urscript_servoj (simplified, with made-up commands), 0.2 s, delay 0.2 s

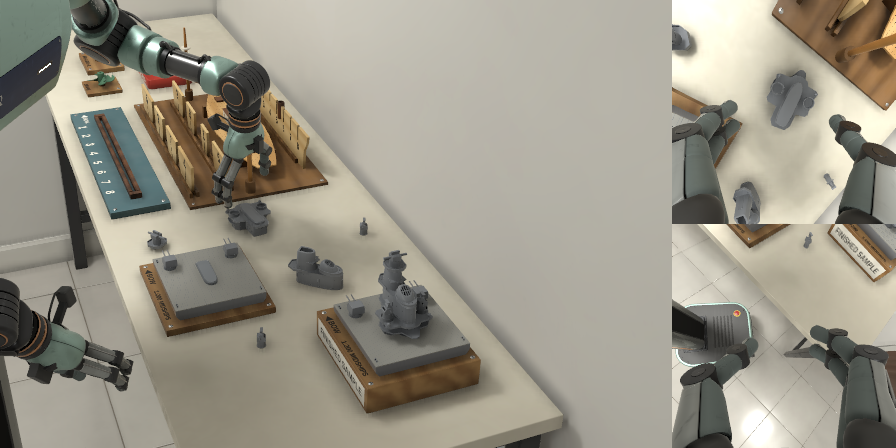R joints -36 41 130 60 -59 18, 300 -201 140, 25 55 -79, 97 -11 23, 57, tips 0 -38 145, 12 37 147, -12 37 147. L joints -21 47 117 34 -97 -94, 297 434 108, -11 20 -97, 39 91 14, 102, tips 0 60 146, 12 -59 147, -12 -59 146. Torso joints 837. Base. Camera 880 -1172 1041, -21 83 -52, 97 25 1
right: servoj([-0.6369, 0.7124, 2.2606, 1.0393, -1.0312, 0.3149])
right: rq_move(139)
right: set_thumb([0.000, -0.038, 0.145])
right: set_index([0.012, 0.037, 0.147])
right: set_middle([-0.012, 0.037, 0.147])
left: servoj([-0.3736, 0.8170, 2.0349, 0.5958, -1.6966, -1.6418])
left: rq_move(49)
left: set_thumb([0.000, 0.060, 0.146])
left: set_index([0.012, -0.059, 0.147])
left: set_middle([-0.012, -0.059, 0.146])
set_torso([0.837])
set_base([0.000, 0.000, 0.0000])

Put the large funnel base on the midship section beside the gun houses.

left: servoj([-0.2789, 0.7495, 1.9461, 0.5215, -1.8421, -2.0128])
left: set_thumb([0.000, 0.061, 0.145])
left: set_index([0.012, -0.059, 0.146])
set_base([0.000, 0.000, -0.0004])
